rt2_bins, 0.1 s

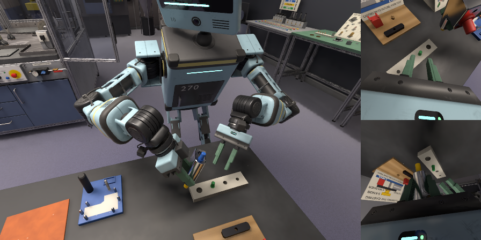R 613 -185 123, 27 51 -82, -94 31 -12, 31. L 569 -64 93, 47 -52 -71, -74 -67 0, 30. Base. Camera 895 -279 564, -77 17 -62, 22 98 0

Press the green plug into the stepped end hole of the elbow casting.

0 128 128 128 128 128 128 255 128 128 128 128 128 128 185 128 128 128
